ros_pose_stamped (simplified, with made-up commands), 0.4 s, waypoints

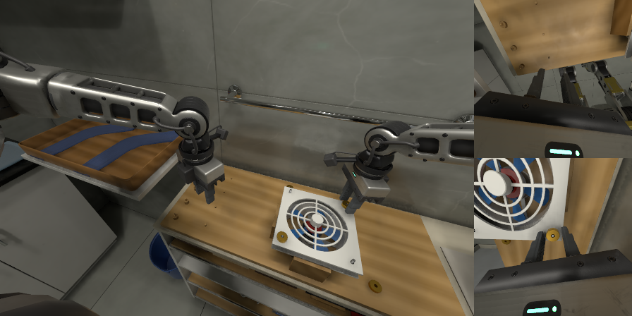R 510 -148 920, 0 0 -100, 97 26 0, 32. L 370 208 969, 0 0 -100, -43 -90 0, 32. Base. Camera 120 30 1327, 73 27 -63, 35 -94 0
right_pose: {position: {x: 0.5099, y: -0.1476, z: 0.9196}, orientation: {x: -0.608, y: -0.794, z: 0.002, w: 0.000}}
right_gripper: {position: 0.0323}
left_pose: {position: {x: 0.3695, y: 0.2081, z: 0.9690}, orientation: {x: 0.976, y: -0.220, z: 0.000, w: 0.000}}
left_gripper: {position: 0.0318}
base: {forward: 0.0000, left: 0.0000, turn_left: 0.000}

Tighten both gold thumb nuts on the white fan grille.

right_pose: {position: {x: 0.5097, y: -0.1477, z: 0.9193}, orientation: {x: -0.230, y: -0.973, z: 0.002, w: 0.000}}
left_pose: {position: {x: 0.3693, y: 0.2080, z: 0.9692}, orientation: {x: 0.976, y: -0.220, z: 0.000, w: 0.000}}
